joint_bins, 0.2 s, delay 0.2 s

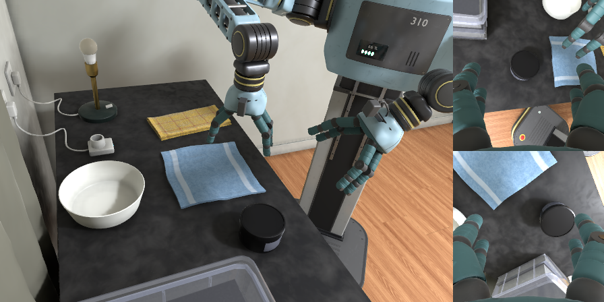R joints 118 59 -123 113 -80 78 130, 438 -257 225, -1 -1 -100, -14 99 -1, 111, tips 19 -64 131, 19 64 131, -19 64 131, -19 -64 131. L joints 122 25 -127 114 -86 18 -49, 461 -60 264, 27 -63 -73, -76 -61 24, 112, tips 19 66 131, 19 -66 131, -19 -66 131, -19 66 131. Torso joints 679. Camera 1046 -84 665, -76 -25 -60, -38 92 9

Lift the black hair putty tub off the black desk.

114 109 129 115 126 117 130 253 128 128 128 128 128 128 128 128 128 128 128 128 56 144 161 110 78 106 102 255 128 128 128 128 128 128 128 128 128 128 128 128 128
